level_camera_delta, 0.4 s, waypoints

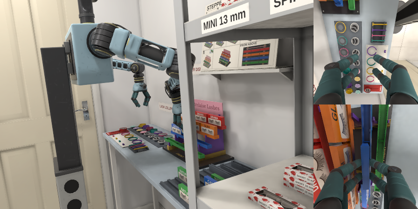R 121 301 1221, 22 97 10, -89 24 -39, 11, tips 18 -14 130, 19 13 131, -19 13 131, -19 -14 131. L -112 207 1499, 1 100 0, -91 1 -42, 32, tips 19 24 131, 19 -24 132, -19 -25 132, -19 24 131. Base. Camera 451, -1 14 99, 100 9 0

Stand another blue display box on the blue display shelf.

R500506499500500500489t500508497i500486494m500486494r500516493 L500500500500500500499t500500500i500500500m500500500r500500500 B500500500
